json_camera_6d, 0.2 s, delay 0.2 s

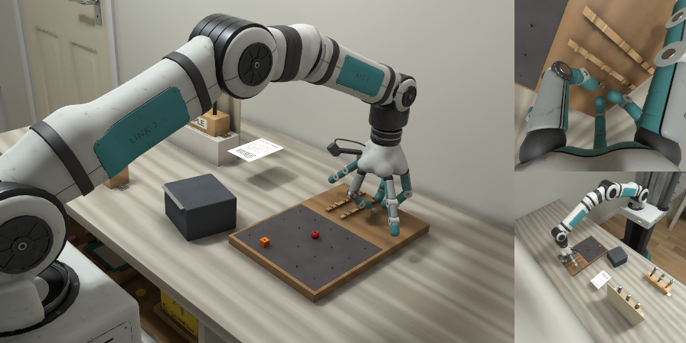R 246 72 1147, -3 89 46, 91 -16 38, 22, tips 0 -19 132, 113 -37 129, 11 15 133, -11 15 133, -113 -37 129. Base. Camera 622, 3 -89 -46
{"arm": {"position": [0.246, 0.072, 1.147], "rotation": [-0.412, -0.428, 0.804, 0.910, -0.160, 0.382], "gripper": 0.022, "thumb": [0.000, -0.019, 0.132], "index": [0.113, -0.037, 0.129], "middle": [0.011, 0.015, 0.133], "ring": [-0.011, 0.015, 0.133], "little": [-0.113, -0.037, 0.129]}, "base": [0.000, 0.000, 0.000]}

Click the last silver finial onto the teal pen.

{"arm": {"position": [0.245, 0.086, 1.155], "rotation": [-0.413, -0.429, 0.803, 0.910, -0.162, 0.381], "gripper": 0.022, "thumb": [0.000, -0.019, 0.132], "index": [0.113, -0.037, 0.129], "middle": [0.011, 0.014, 0.133], "ring": [-0.011, 0.015, 0.133], "little": [-0.112, -0.036, 0.129]}, "base": [0.000, 0.000, 0.000]}
